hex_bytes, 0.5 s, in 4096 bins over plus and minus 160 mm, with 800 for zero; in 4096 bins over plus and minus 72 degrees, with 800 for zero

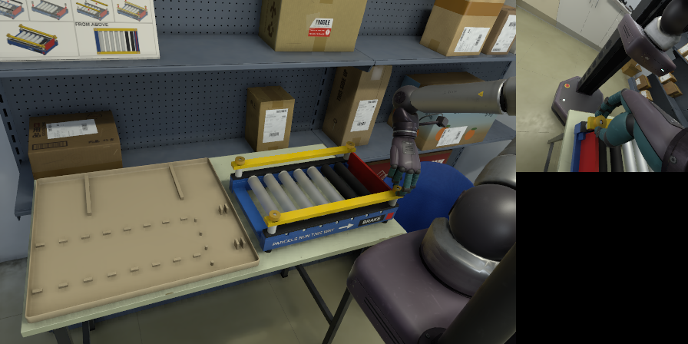R 467 583 784, 1 100 -1, -1 -1 -100, 17, tips 12 32 124, 24 61 125, 7 66 126, -10 42 56, -22 42 51. Base. Camera 710, 8 59 80, 99 -13 0

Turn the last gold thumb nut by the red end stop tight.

80F8068007FE807ACDFFF8238077FD8008008008017E47E6800800800800800800800800800
